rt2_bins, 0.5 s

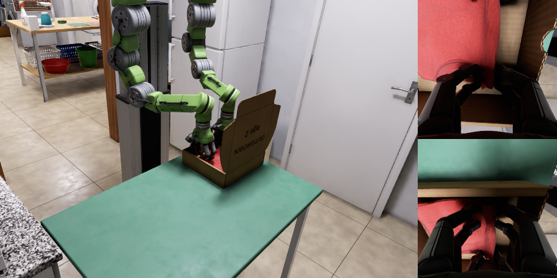R 424 -100 34, 4 5 -100, -100 0 -4, 25, tips 19 -21 147, 18 21 146, -18 21 147, -18 -21 147. L 423 40 32, 3 -5 -100, -100 1 -4, 27, tips 19 22 147, 18 -21 147, -18 -20 147, -18 21 147. Base. Camera 1174 -947 747, -57 67 -48, 73 68 7

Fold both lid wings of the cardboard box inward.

0 126 128 135 128 130 130 205 128 128 128 128 128 128 128 128 128 128 128 128 126 128 135 126 130 128 203 128 127 128 128 128 128 128 128 128 128 128 128 128 128 128
